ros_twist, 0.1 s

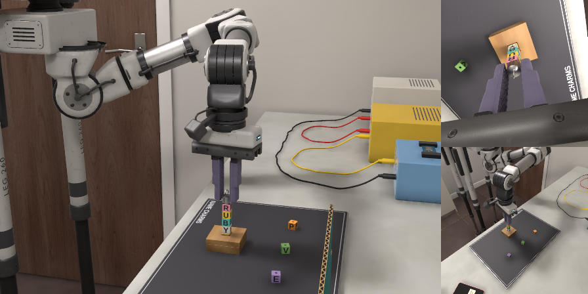R 653 -221 111, 0 0 -100, -99 10 0, 17. Camera 926 -1118 482, -29 91 -29, 95 30 0

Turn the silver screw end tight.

twist: {linear: {x: 0.000, y: 0.000, z: 0.000}, angular: {x: 0.00, y: 0.00, z: 0.00}}
gripper: {position: 0.000}
